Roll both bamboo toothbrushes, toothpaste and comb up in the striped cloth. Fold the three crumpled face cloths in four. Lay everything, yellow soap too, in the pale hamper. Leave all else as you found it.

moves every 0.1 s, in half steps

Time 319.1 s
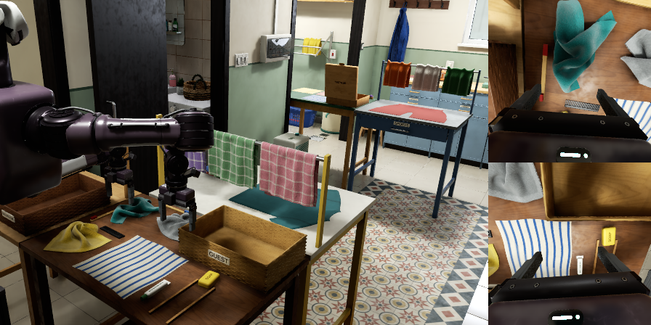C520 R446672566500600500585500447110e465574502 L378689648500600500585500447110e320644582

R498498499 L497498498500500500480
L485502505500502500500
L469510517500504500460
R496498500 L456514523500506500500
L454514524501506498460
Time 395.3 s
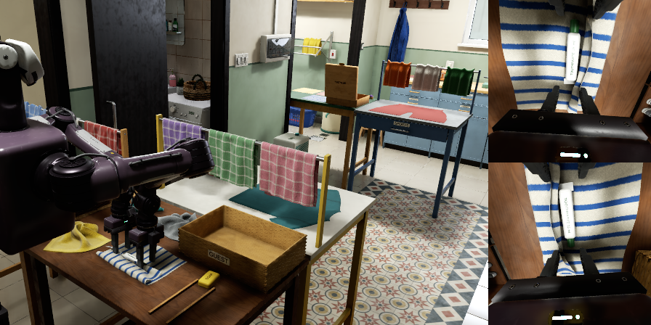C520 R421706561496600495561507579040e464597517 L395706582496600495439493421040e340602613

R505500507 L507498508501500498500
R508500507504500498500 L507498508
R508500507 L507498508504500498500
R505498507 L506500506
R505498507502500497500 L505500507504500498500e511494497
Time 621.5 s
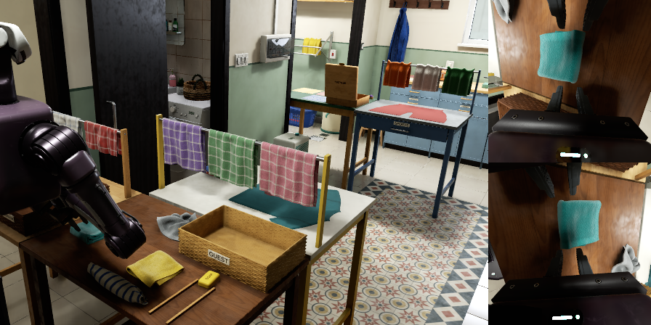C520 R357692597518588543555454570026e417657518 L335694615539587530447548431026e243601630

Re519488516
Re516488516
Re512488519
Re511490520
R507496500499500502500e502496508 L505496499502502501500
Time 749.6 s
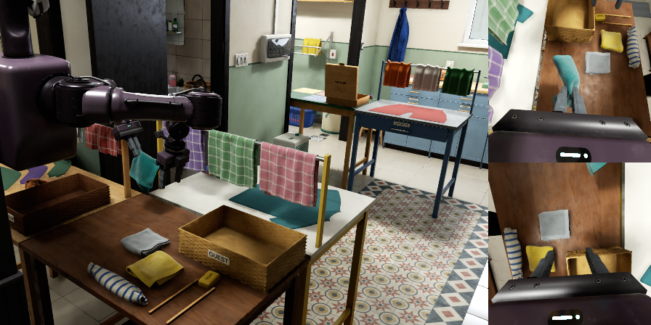C520 R435651599484598513562500579062e469566522 L396645659545582465438500421009e297574654

hold
hold
hold
hold
hold
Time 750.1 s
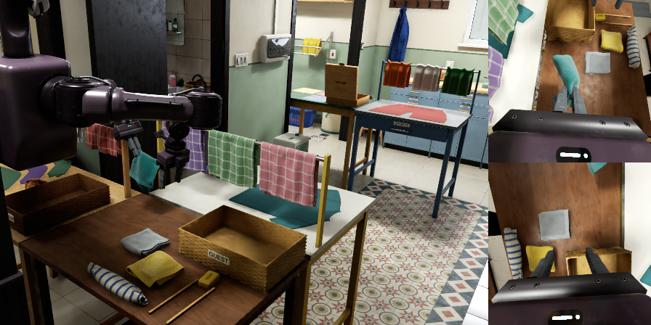C520 R436651600484598513562500579062e469566522 L397645659545582465438500421009e297574654

hold
hold
hold
hold
hold
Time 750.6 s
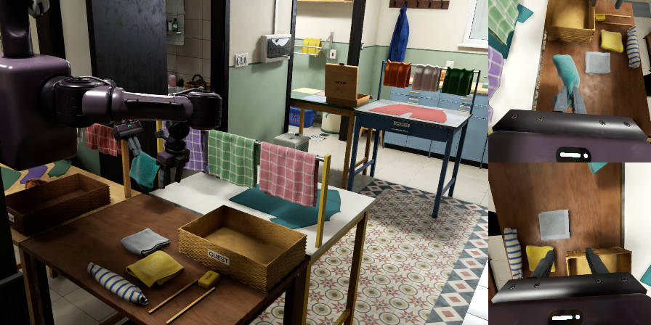C520 R436651600484598513562500579062e469566522 L397645659545582465438500421009e297574654

hold
hold
R492502521 L497512501
R487504546502500501500 L496526502
R483504557 L496534507
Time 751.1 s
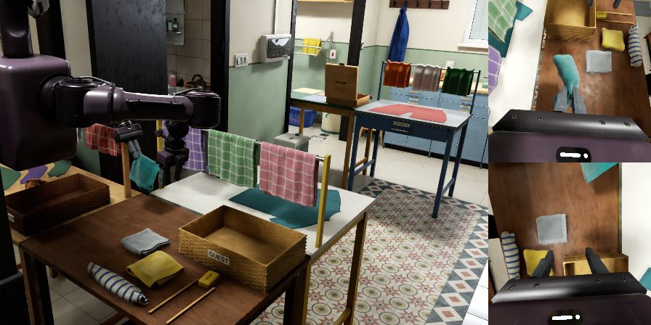C520 R434652606484598513562500579062e468566527 L396649659545582465438500421009e298575654

R483504557 L496532507
R484504555502500501500 L495532504
R483504553 L495530504
R484504551502500501500 L495530504
R486504552 L496530502
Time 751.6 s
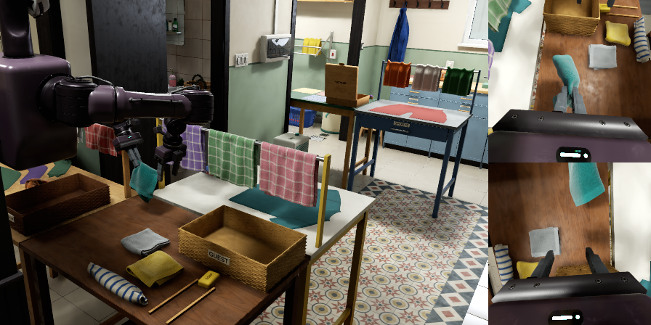C520 R430653622483598514562500579062e463568542 L395659662545582465438500421009e299578653

R485504554502500501500 L498530503
R485504554 L497530505
R485504554502502501500 L495532504
R486504548503502502500 L496528502
R491500527 L497516501
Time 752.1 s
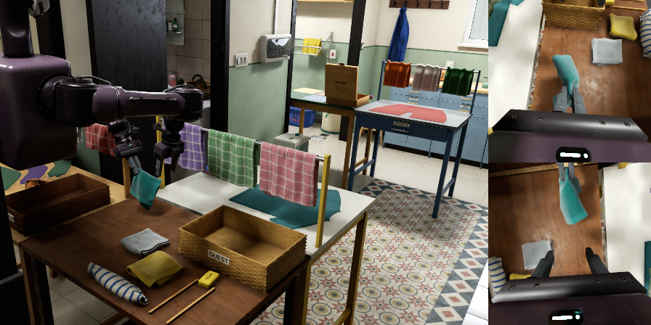C520 R426655637481597515562500578062e455570555 L395667664545582464438500421009e302581653

R499498506
R500498496500500500500
hold
hold
hold
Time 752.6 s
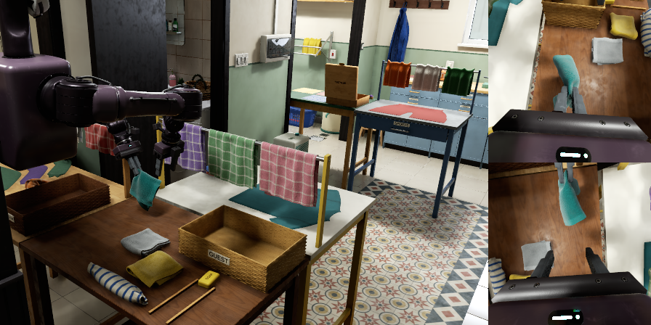C520 R426655637481597515562500578062e454570556 L394667664545582465438500421009e302582652

L502498497
R502498497 L503498495
hold
hold
L500498496
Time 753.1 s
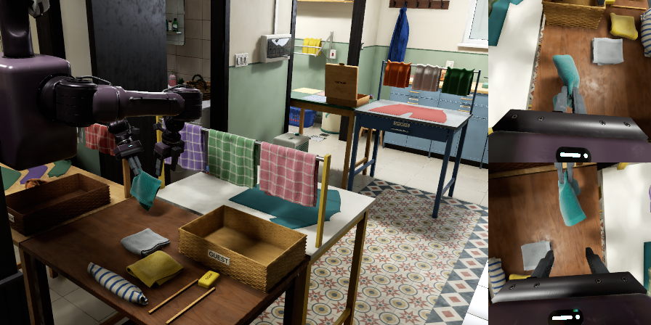C520 R426655637481597515562500578062e454570556 L395667663545582465438500421009e302582652

hold
hold
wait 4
R492504514498500496500
R482510531495500493500
R478512538493498492500
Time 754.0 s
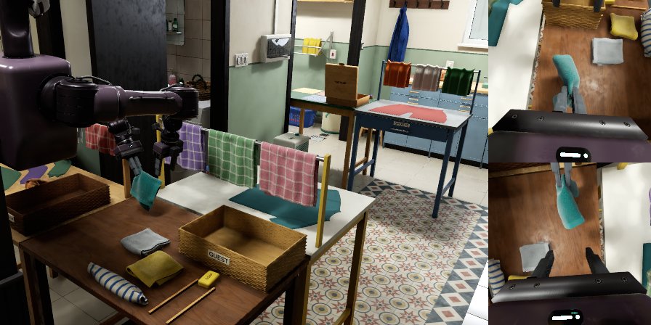C520 R424656641484598513562500578062e450570561 L395667663545582465438500421009e302582652

R478512538493498492497 L498498499
R478510538493500492500
R481510533495500493500
R490504517
hold
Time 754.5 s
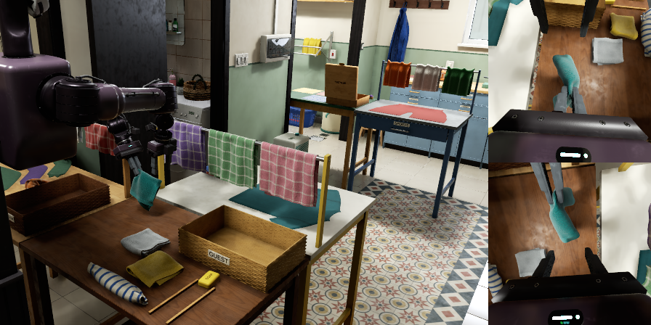C520 R419659651490599508561500579059e434570574 L395667664545582465438500421009e302582652

hold
R501498494500500500500
hold
hold
hold
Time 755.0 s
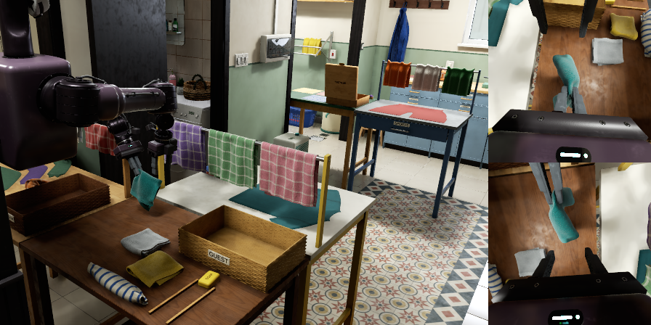C520 R419659651490599508562500579059e434570574 L395667663545582465438500421009e303582652

hold
R500498493
hold
R500498493
hold
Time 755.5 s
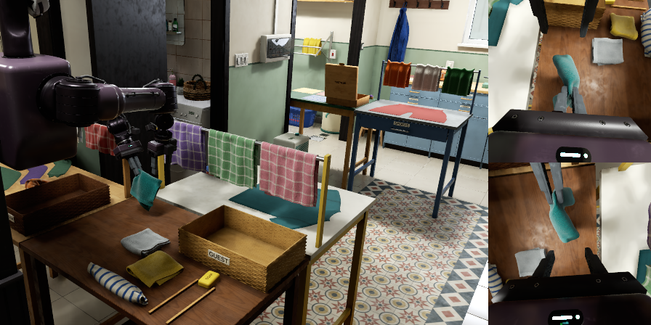C520 R419659651490599508561500579059e434570574 L395667663545582465438500421009e303582652

hold
hold
L501498498506500494500
L503498499514500487500
L502498501517498487500
R499496495 L502498501517498487500
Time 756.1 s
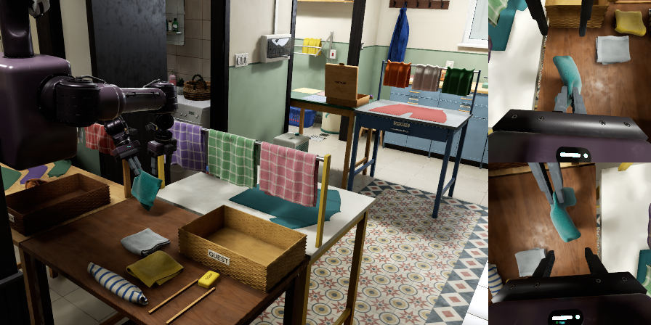C520 R419659651490599508561500579059e434570574 L395668664550581471439511422009e297582652

L502498501517500487500
L504500500517500487500
L503498502518500485500
L503498502518500485497
L503498502517500487500
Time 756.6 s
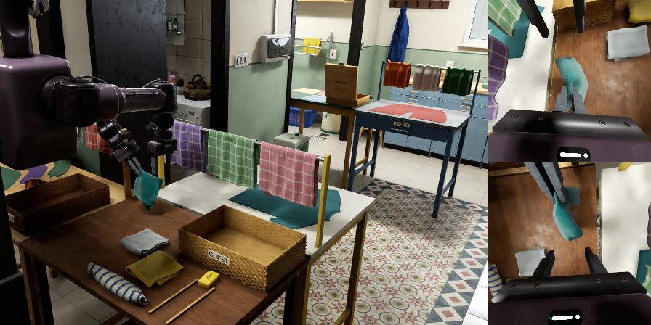C520 R419659651490599508562500579059e434570574 L396668665561578484441531425009e289584650

L502500501517500487500
L502498501518500485500
L502498501515500486500
L503498499509500492500
hold
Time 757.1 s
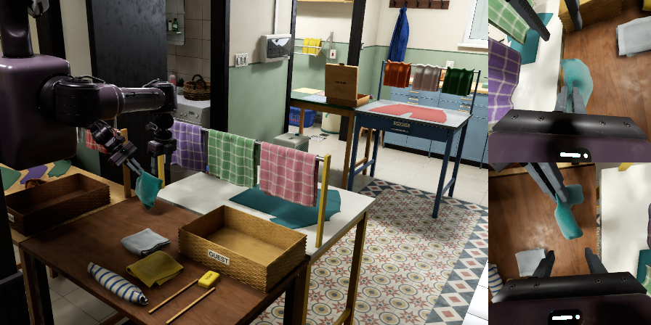C520 R419659651490599508561500579059e434570574 L397668666569572494445546430009e284585648

hold
L499498497501500498500
hold
hold
hold
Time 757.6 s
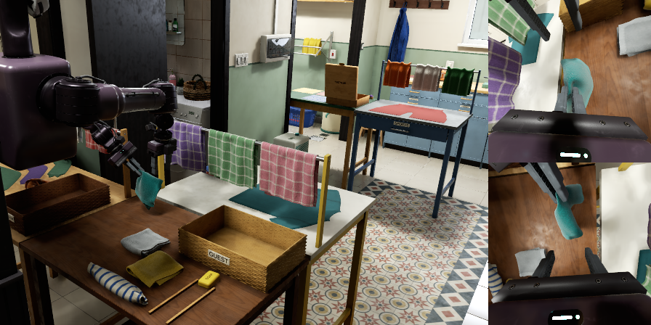C520 R419659651490599508561500579059e434570574 L397668666569572494445547431009e283585648

L502498497
hold
hold
hold
hold
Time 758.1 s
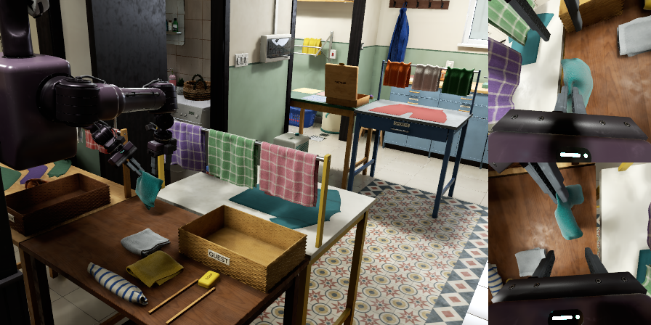C520 R419659651490599508561500579059e434570574 L397668666569572494445547431009e284585648

hold
hold
hold
hold
hold
hold
